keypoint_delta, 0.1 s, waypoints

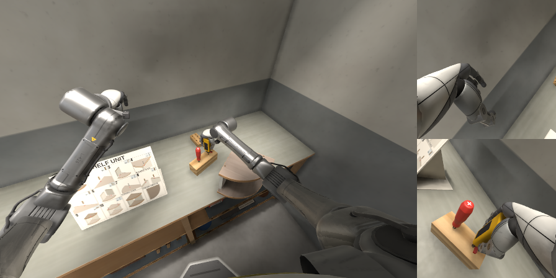R -6 658 597, 0 100 1, -84 -1 54, 35, tips 14 23 134, 22 75 135, 5 75 135, -12 72 132. L -351 345 505, -20 90 39, 6 41 -91, 42, tips 12 -11 131, 16 -91 132, 7 -47 80, -11 -44 71. Base. Head -9 45. Camera 811, 0 71 71, 100 0 0

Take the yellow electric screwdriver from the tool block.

R500440501487500507511500490t506549478i499470489m500483494r500493498 L499500500501502496501498504t500500500i499500500m500499500r500500500 B500500500 E498500
